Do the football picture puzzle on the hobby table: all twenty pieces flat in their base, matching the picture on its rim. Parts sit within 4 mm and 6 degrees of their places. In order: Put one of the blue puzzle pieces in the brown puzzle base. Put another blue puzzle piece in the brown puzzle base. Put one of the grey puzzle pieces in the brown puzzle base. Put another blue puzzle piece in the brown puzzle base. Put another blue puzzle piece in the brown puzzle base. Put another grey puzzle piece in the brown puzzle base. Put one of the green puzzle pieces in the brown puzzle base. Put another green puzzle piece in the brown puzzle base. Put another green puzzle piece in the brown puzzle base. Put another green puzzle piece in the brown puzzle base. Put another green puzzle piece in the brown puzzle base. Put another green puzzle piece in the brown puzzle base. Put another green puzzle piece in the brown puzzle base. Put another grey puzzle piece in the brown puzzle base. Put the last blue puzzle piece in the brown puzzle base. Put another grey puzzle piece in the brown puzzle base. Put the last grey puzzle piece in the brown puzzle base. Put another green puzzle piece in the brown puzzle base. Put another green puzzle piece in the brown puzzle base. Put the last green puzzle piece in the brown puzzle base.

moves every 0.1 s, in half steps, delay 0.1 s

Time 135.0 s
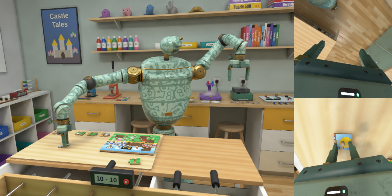C512 R375637558500600500492500600034e401554619 L648553606500600500599500516110e645487677

hold
R500484500
R497468500500502500500
R494462502500512500500
R491464501500520500500
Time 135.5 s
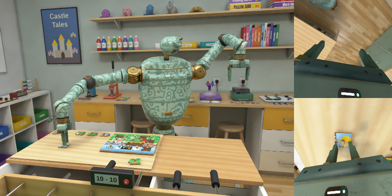C512 R375633558500600500493500600034e401552620 L648553606500600500599500516110e645487677

R490482500500520500500
R491502501500518500500
R496508501500512500500
R498506501
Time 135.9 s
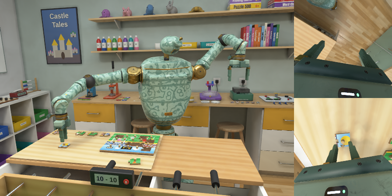C512 R373629558500600500507500600034e400551621 L648553606500600500599500516110e645487677

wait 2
R500500500
hold
R498502501
R498514501
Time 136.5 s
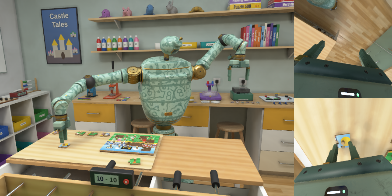C512 R373630558500600500509500600034e401552620 L648553606500600500599500516110e645487677

R498526501
R500528500
R500522500
R500510500
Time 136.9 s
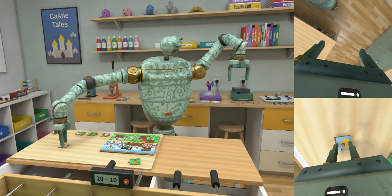C512 R372635558500600500509500600034e401554619 L648553606500600500599500516110e645487677

hold
hold
hold
R500500500500500500466
hold
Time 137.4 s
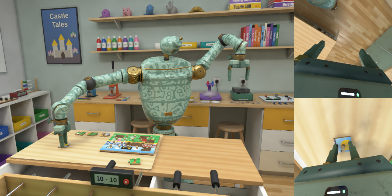C512 R372636558500600500509500600034e402554618 L648553606500600500599500516110e645487677

hold
hold
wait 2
R501484502
R503470500
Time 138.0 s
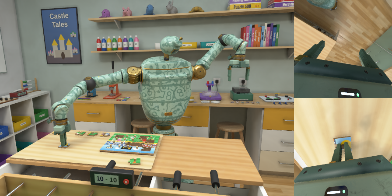C512 R372637558500600500509500600011e402554618 L648553606500600500599500516110e645487677

R513458498500490500500
R531454495500476500500
R550464492500462500500
R570478488500450500500
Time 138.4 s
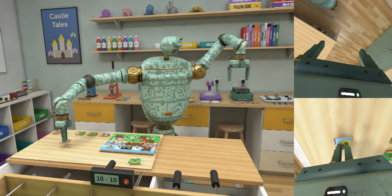C512 R376628557500600500500500600011e400550622 L648553606500600500599500516110e645487677

R582490484500442500500
R589496484499436498500
R592500485500434497500
R592500485502434499500
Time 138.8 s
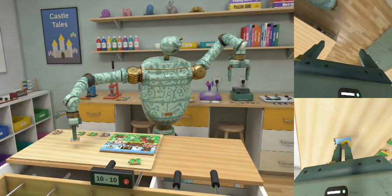C512 R393626554500600500458500591011e400549623 L648553606500600500599500516110e645487677

R592498482500434500500
R591498483500436500500
R592500485499434498500
R592500485499434498500
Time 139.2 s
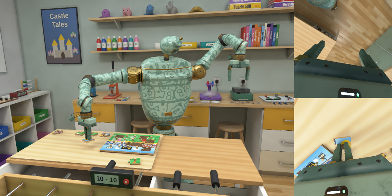C512 R414626550500600500419499558011e401552618 L648553606500600500599500516110e645487677

R591498483500434500500e519512460
R592498485500436500500e522510455
R592498485499436498500
R592500485499434498500
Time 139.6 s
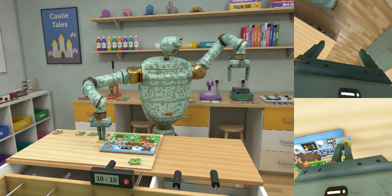C512 R434626546500600500401500511011e405555610 L648553606500600500599500516110e645487677

R591500483500434500500
R591498483500434500500
R592498482499434498500
R592498485499436498500
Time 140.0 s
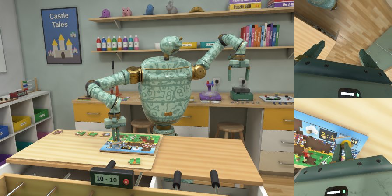C512 R455626542500600500408500460011e413558599 L648553606500600500599500516110e645487677

R592498485497434500500
R592500485499434498500
R592498485500436500500
R589498484500436500500
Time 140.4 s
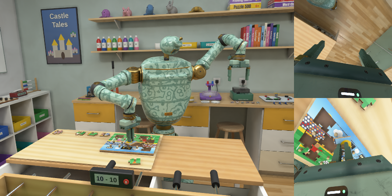C512 R475626538500600500439500420011e424559587 L648553606500600500599500516110e645487677

R579500487499444498500
R565502489499454498500
R544506494499468498500
R527510496499480498500
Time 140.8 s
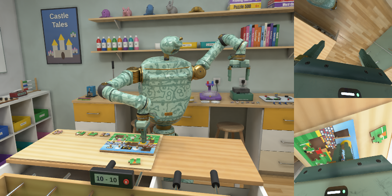C512 R493626535500600501478501402011e436559578 L648553606500600500599500516110e645487677

R513510498500490500500
R506506498500496500500
hold
R498500501
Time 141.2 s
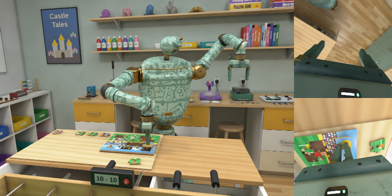C512 R497628534500600501489501401011e440560577 L648553606500600500599500516110e645487677

R498500501498500501500
hold
R501498502500500500500
hold
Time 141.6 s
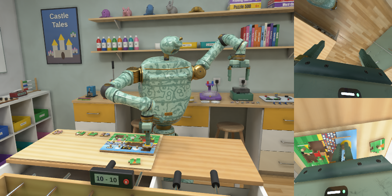C512 R497628534500600500489500401011e440560577 L648553606500600500599500516110e645487677

hold
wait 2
R488508501
R480516502500498500500
R485520503
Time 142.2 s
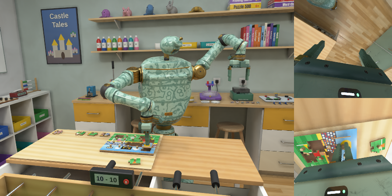C512 R495630534500600500489500401011e439561577 L648553606500600500599500516110e645487677

R497520502
R502516499
R502510499
hold
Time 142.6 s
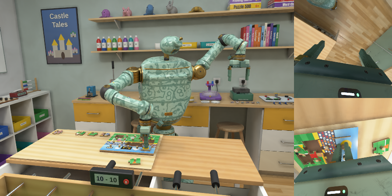C512 R494634534500600500490500401011e439563578 L648553606500600500599500516110e645487677

R500502503
hold
R497502500
R497502502
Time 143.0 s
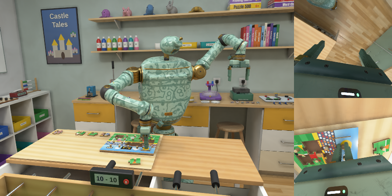C512 R494634534500600500490500401011e439563578 L648553606500600500599500516110e645487677

R498502504
R500508503
R502512499
R502508499
